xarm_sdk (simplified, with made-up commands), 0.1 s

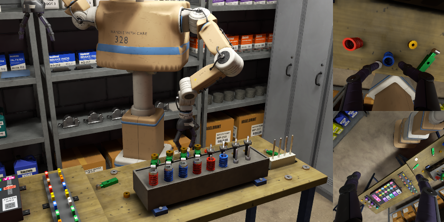R 312 -356 1362, 0 0 -100, 0 100 0, 126, tips 0 -74 146, 0 74 147. L 190 260 874, 0 1 -100, 78 -63 0, 44, tips 0 31 146, 0 -30 146. Base. Camera 1574 528 1582, -91 -23 -35, -25 97 0
right.set_servo_cartesian([311.6, -355.6, 1362.2, 180.0, -0.1, 179.9])
right.set_gripper_position(850)
right.move_thumb(0.0, -74.4, 146.1)
right.move_index(0.0, 73.6, 146.7)
left.set_servo_cartesian([189.9, 260.4, 874.0, -179.9, -0.3, 51.0])
left.set_gripper_position(296)
left.move_thumb(0.0, 30.6, 145.7)
left.move_index(0.0, -29.9, 146.4)
base.move(0.0, 0.0, 0.0)

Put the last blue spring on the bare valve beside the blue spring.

right.set_servo_cartesian([311.5, -355.8, 1362.1, 180.0, -0.1, 179.9])
left.set_servo_cartesian([190.1, 260.8, 869.9, -179.9, -0.2, 51.0])
left.set_gripper_position(295)
left.move_thumb(0.0, 30.7, 145.6)
left.move_index(0.0, -30.4, 146.3)
base.move(0.1, -0.1, 0.0)
